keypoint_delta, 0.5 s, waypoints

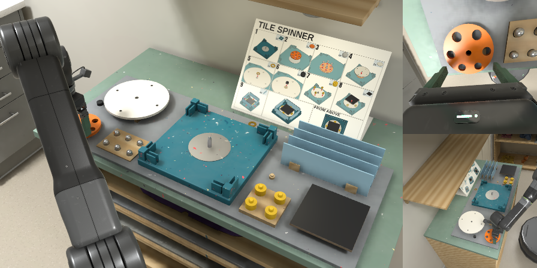R -402 837 1030, 0 100 0, 85 0 -53, 110. Base. Camera 888, -1 65 76, 100 1 0

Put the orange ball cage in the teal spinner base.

R501519500500500500500501500
